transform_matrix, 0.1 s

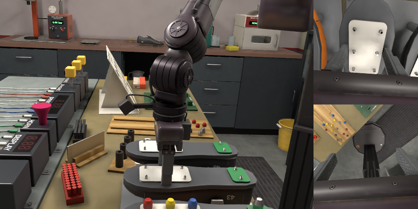R 376 22 589, 0 0 -100, 0 -100 0, 110. L 71 777 147, 0 0 -100, 63 -77 0, 65. Base. Camera -239 1269 487, 54 -78 -32, -81 -58 5
right matrix: 1.000 0.000 0.001 0.376 0.000 -1.000 0.000 0.022 0.001 0.000 -1.000 0.589; gripper: 0.110
left matrix: 0.774 0.634 0.004 0.071 0.634 -0.774 0.002 0.777 0.004 0.001 -1.000 0.147; gripper: 0.065
base: 0.000 0.000 0.000

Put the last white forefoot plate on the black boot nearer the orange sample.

right matrix: 1.000 0.000 0.000 0.376 0.000 -1.000 -0.001 0.023 0.000 0.001 -1.000 0.589
left matrix: 0.774 0.633 0.004 0.071 0.633 -0.774 0.001 0.778 0.004 0.002 -1.000 0.145; gripper: 0.073
